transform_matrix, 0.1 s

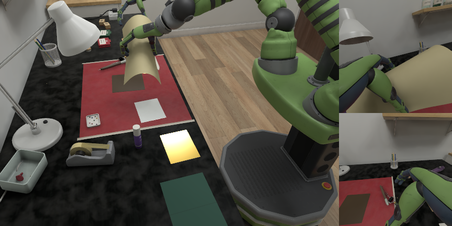R 679 -525 192, 19 46 -87, 93 -37 0, 118, tips 15 -28 141, 23 110 144, 6 110 144. L 693 -164 215, 14 -39 -91, -99 0 -15, 94, tips 15 15 145, 23 -92 144, 6 -95 144. Camera 788 730 661, -17 -74 -65, -97 23 0
right matrix: 0.323 0.928 0.187 0.679 0.804 -0.374 0.463 -0.525 0.500 0.001 -0.866 0.192; gripper: 0.118; thumb: 0.015 -0.028 0.141; index: 0.023 0.110 0.144; middle: 0.006 0.110 0.144
left matrix: -0.054 -0.989 0.135 0.693 -0.919 -0.004 -0.393 -0.164 0.390 -0.146 -0.909 0.215; gripper: 0.094; thumb: 0.015 0.015 0.145; index: 0.023 -0.092 0.144; middle: 0.006 -0.095 0.144

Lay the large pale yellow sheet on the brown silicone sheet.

right matrix: 0.323 0.928 0.187 0.679 0.804 -0.373 0.464 -0.525 0.500 0.000 -0.866 0.192
left matrix: -0.087 -0.978 0.188 0.702 -0.906 -0.001 -0.423 -0.236 0.414 -0.207 -0.886 0.196; gripper: 0.092; thumb: 0.015 0.014 0.145; index: 0.023 -0.091 0.144; middle: 0.006 -0.096 0.144
